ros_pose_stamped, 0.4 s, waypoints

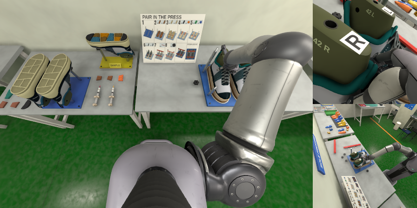R 590 -443 916, 36 7 -93, 5 -100 -5, 69, tips 12 -1 106, 18 82 106, 3 80 105, -11 79 102. Base. Head 0 66. Camera 111 -2 1441, 41 0 -91, 0 -100 0
pose: {position: {x: 0.5905, y: -0.4434, z: 0.9156}, orientation: {x: -0.982, y: -0.018, z: -0.184, w: 0.030}}
gripper: {position: 0.0692}
thumb: {thumb_x: 0.0121, thumb_y: -0.0008, thumb_z: 0.1057}
index: {index_x: 0.0177, index_y: 0.0815, index_z: 0.1063}
middle: {middle_x: 0.0030, middle_y: 0.0805, middle_z: 0.1054}
ring: {ring_x: -0.0113, ring_y: 0.0792, ring_z: 0.1023}
base: {forward: 0.0000, left: 0.0000, turn_left: 0.000}
head: {pan: 0.000, tilt: 1.151}

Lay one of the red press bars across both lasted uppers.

pose: {position: {x: 0.5904, y: -0.4436, z: 0.9154}, orientation: {x: -0.982, y: -0.018, z: -0.184, w: 0.030}}
gripper: {position: 0.0802}
thumb: {thumb_x: 0.0126, thumb_y: -0.0094, thumb_z: 0.1037}
index: {index_x: 0.0177, index_y: 0.0881, index_z: 0.1041}
middle: {middle_x: 0.0031, middle_y: 0.0893, middle_z: 0.1054}
ring: {ring_x: -0.0103, ring_y: 0.0891, ring_z: 0.1025}
base: {forward: 0.0000, left: -0.0001, turn_left: 0.000}
head: {pan: 0.002, tilt: 1.150}
